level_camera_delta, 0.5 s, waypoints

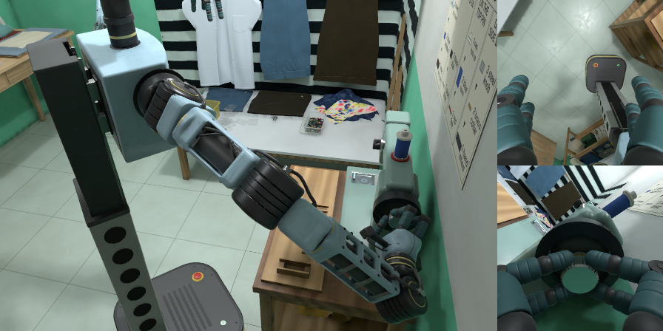R 290 613 626, 26 0 97, 55 -82 -15, 9, tips 19 -13 107, 19 12 107, -19 13 107, -19 -13 107. L -153 344 1308, 0 100 0, 48 0 -88, 112, tips 19 66 131, 19 -66 131, -19 -66 131, -19 66 131. Base. Camera 819, -3 59 80, 100 5 0

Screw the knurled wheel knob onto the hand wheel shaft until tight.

R499500495500500501524t500487501i500514501m500512501r500487501 L500500500500500500500 B500500500
